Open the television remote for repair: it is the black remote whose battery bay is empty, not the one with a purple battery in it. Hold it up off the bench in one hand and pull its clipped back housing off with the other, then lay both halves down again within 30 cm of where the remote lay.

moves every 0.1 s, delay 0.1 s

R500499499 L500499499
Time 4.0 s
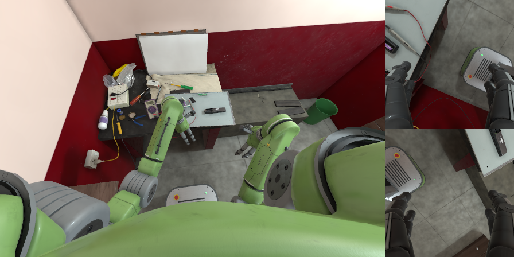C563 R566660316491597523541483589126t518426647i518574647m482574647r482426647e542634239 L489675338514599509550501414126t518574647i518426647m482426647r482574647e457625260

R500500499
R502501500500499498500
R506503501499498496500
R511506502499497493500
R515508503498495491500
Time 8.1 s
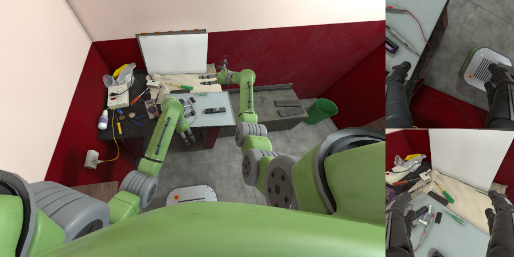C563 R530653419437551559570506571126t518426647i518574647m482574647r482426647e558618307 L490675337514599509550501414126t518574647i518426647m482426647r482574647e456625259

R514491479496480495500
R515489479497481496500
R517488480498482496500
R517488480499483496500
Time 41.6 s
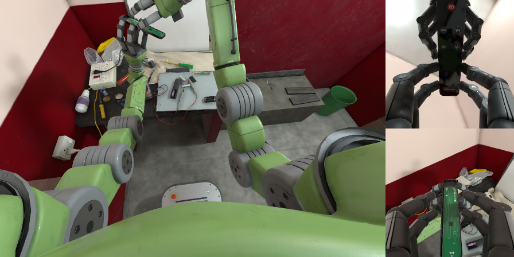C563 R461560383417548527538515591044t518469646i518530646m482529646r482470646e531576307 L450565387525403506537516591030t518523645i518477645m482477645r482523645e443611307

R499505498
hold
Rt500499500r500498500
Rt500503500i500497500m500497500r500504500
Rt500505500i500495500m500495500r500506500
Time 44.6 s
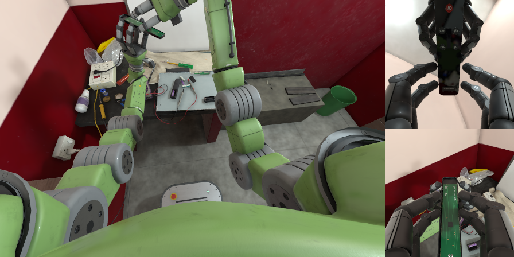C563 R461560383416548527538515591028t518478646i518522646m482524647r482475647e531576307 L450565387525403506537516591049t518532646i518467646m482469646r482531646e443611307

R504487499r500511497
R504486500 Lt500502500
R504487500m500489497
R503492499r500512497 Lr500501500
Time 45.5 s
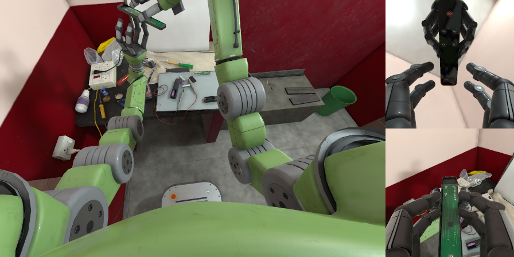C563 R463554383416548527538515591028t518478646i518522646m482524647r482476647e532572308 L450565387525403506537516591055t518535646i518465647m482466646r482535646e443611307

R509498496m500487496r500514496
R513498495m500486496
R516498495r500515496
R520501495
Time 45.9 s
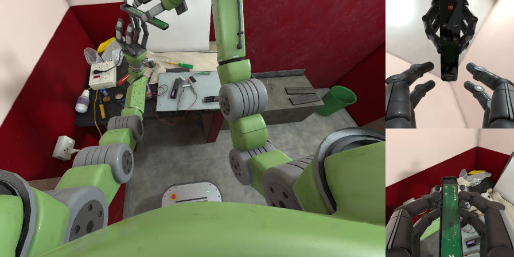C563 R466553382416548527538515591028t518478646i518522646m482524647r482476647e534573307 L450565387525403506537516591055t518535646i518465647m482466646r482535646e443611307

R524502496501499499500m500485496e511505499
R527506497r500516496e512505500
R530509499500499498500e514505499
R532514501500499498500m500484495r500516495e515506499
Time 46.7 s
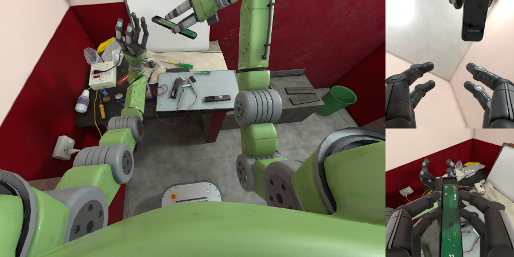C563 R492564383418551527537511592028t518478646i518522647m482524647r482476647e547579305 L450565387525403506537516591055t518535646i518465647m482466646r482535646e443611307

R532532512501498496500
R530533513501498496500
R528534513501499497500m500481494
R527535513501499497500
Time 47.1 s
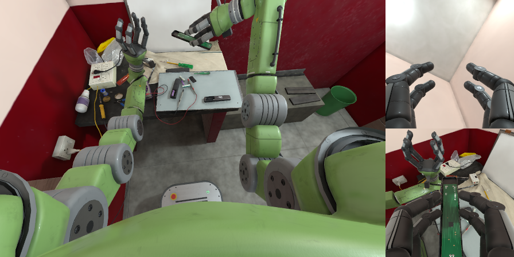C563 R505578389420555525536508593028t518478646i518522647m482524647r482477647e552584306 L450565387525403507537516591055t518535646i518465647m482466646r482535646e443610307

R526536513501499496500r500518494
R524536513501499496500m500480493
R523537514501499496500
R522537514501499497500r500518493
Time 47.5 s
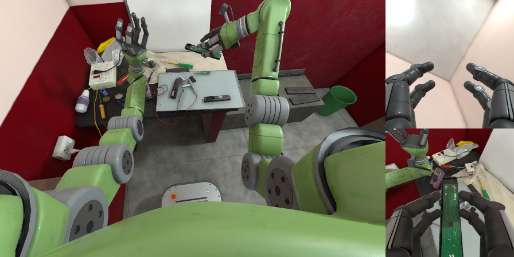C563 R516595395423558524534506594028t518478646i518522647m482524647r482477647e556588309 L450565387525403506537516591055t518535646i518465647m482466646r482535646e443611307

R521538514501500497500m500479493
R520539514502500497500r500519493
R519540513502500497500
R517540512501500497500m500479492
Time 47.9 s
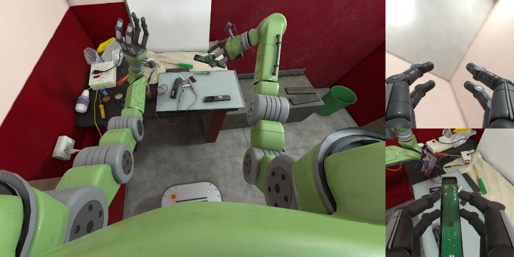C563 R526612401425561524533503594028t518478646i518522647m482524647r482476647e560592312 L450565387525403507537516591055t518535646i518465647m482466646r482535646e443611307

R515540512501500497500
R514540511501500497500m500478492r500520493
R512540510501500497500
R509537508501500498500
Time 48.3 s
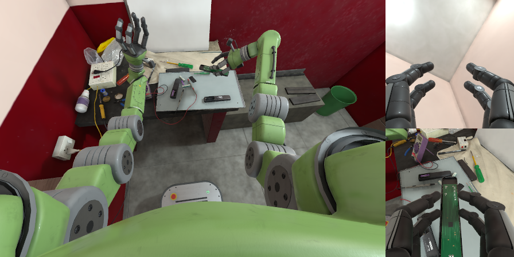C563 R532630407427564524531501595028t518478646i518522647m482524647r482476647e562595317 L450565387525403507537516591055t518535646i518465647m482466646r482535646e443611307

R507534506501500498500m500478492r500521493
R505530504
R503527502m500477492
R502524501501501499500r500522493
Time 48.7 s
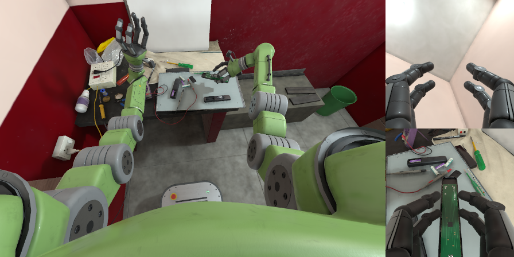C563 R535645409428565523531500595028t518478646i518522647m482524647r482476647e564597320 L450565387525403507537516591055t518535646i518465647m482466646r482535646e443611307

R501521500
R500516500r500522492
R499513499m500477492r500523492
R499509499
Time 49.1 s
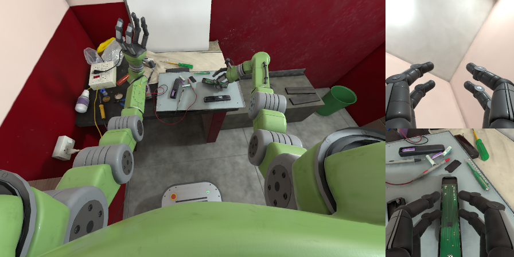C563 R536654410428565524531499595028t518478646i518522647m482523647r482476647e564598321 L450565387525403506537516591055t518535646i518465647m482466646r482535646e443611307

R500507498
R500503498m500476491
R500502498t500496500i500503500m500479492r500521492
Rt500491500i500509500m500486494r500515494
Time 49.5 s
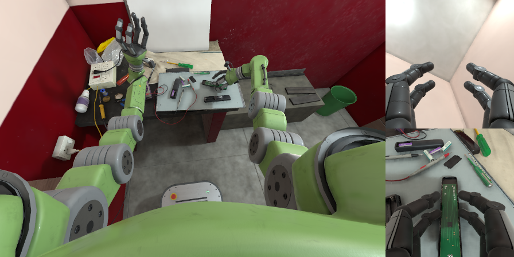C563 R536657410428565524531499595028t518478646i518522647m482523647r482476647e564598321 L450565387525403506537516591055t518535646i518465647m482466646r482535646e443611307

Rt500487500i500512500m500492495r500509495
Ri500510500m500494495r500507495
Rm500495496r500505496
Rm500497498r500503498
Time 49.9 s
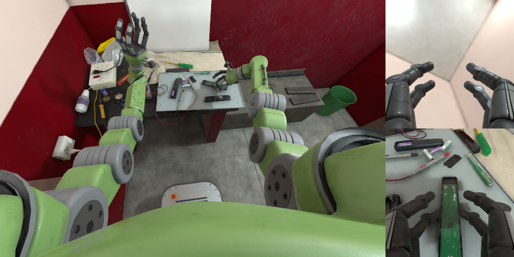C563 R536658410428565524531499595052t518466646i518533647m482524644r482476644e564598321 L450565387525403506537516591055t518535646i518465647m482466646r482535646e443611307

Rm500499499r500501499
Rm500501500r500499500
Rm500502501r500497501
Rm500504502r500496501
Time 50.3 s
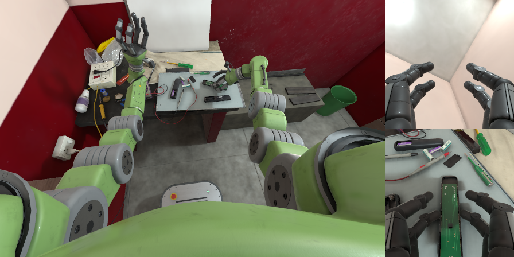C563 R536658410428565524531499595054t518465646i518535647m482526644r482474644e564599321 L450565387525403506537516591055t518535646i518465647m482466646r482535646e443611307

Rm500506502r500494502
Rm500507502r500493502
Rm500506501
Rr500495501
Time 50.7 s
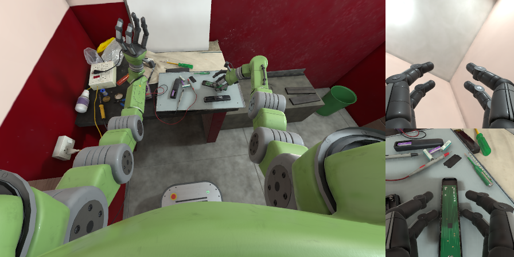C563 R536657410428565524531499595054t518465646i518535647m482532646r482468646e564598321 L450565387525403506537516591055t518535646i518465647m482466646r482535646e443611307

Rr500495501
hold
hold
R500492499t500495500i500506500m500506500r500490500
R502483500t500492500i500509500m500509500r500486500
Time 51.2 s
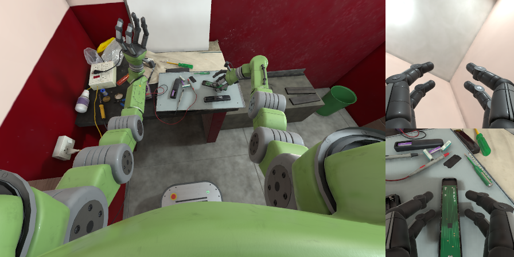C563 R536656410428565524531499595056t518464646i518536647m482535646r482463647e564598321 L450565387525403506537516591055t518535646i518465647m482466646r482535646e443611307

R506473498r500492499
R510467495r500498500e504496496
R515463493r500502500e507495496
R518462492e509490497
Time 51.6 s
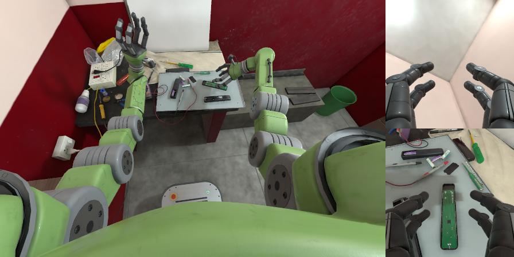C563 R541644409429566525532499595070t518457646i518543647m482543646r482456647e566597319 L450565387525403506537516591055t518535646i518465647m482466646r482535646e443610307

R518467492 Le500499501
R515474494
R509486496
R502494498
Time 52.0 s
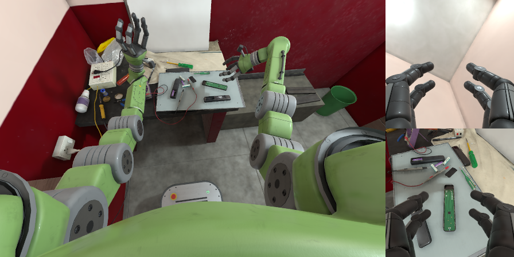C563 R547633407429565525532499595070t518457646i518543647m482543646r482456647e569594318 L450565387525403506537516591055t518535646i518465647m482466646r482535646e442611307

R499499498
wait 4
R498498498
hold
hold
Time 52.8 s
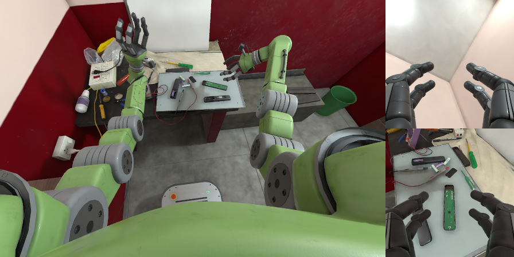C563 R547633407428565524531499595070t518457646i518543647m482543646r482456647e569594317 L450565387525403506537516591055t518535646i518465647m482466646r482535646e443611307

hold
hold
hold
R499499499
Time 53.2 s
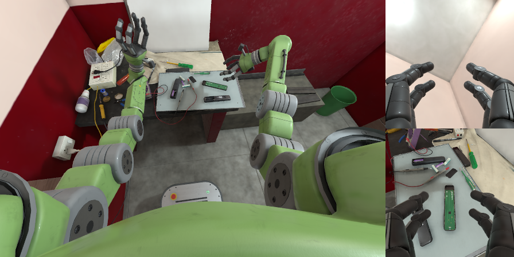C563 R547633407428565524531499595070t518457646i518543647m482543646r482456647e569594318 L450565387525403506537516591055t518535646i518465647m482466646r482535646e443611307

hold
hold
hold
hold
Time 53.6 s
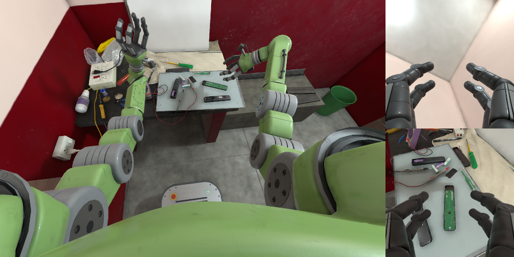C563 R547633407428565524531499595070t518457646i518543647m482543646r482456647e569594318 L450565387525403506537516591055t518535646i518465647m482466646r482535646e443611307

done
